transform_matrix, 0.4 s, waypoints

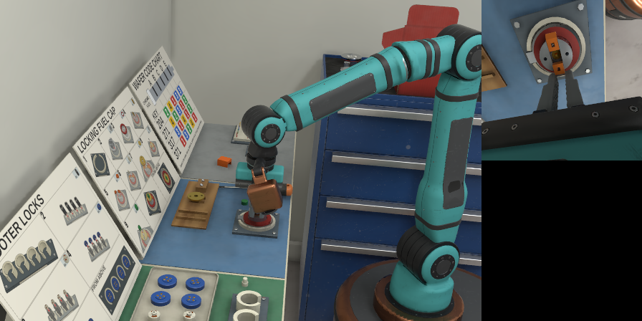R 597 113 858, 0 0 -100, -97 26 0, 13. Camera 905 1481 1627, -17 -90 -41, -99 16 5
matrix: -0.261 -0.965 -0.002 0.597 -0.965 0.261 0.003 0.113 -0.003 0.003 -1.000 0.858; gripper: 0.013

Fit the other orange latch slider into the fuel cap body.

matrix: -0.261 -0.965 -0.002 0.597 -0.965 0.261 0.003 0.114 -0.002 0.003 -1.000 0.853; gripper: 0.000
